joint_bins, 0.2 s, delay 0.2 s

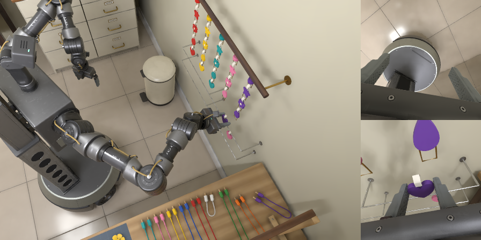R joints 128 82 -120 104 -46 -33 -60, 597 -628 931, 82 -33 -47, -37 -93 0, 45. L joints 114 10 -117 141 -57 -1 -122, 330 120 746, 0 0 -100, 39 -92 0, 110. Torso joints 529. Base. Camera -25 -883 2085, 36 30 -88, 70 -71 4

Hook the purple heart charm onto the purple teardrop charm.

128 129 129 128 128 129 127 102 128 128 128 128 128 128 128 255 128 128 128 128
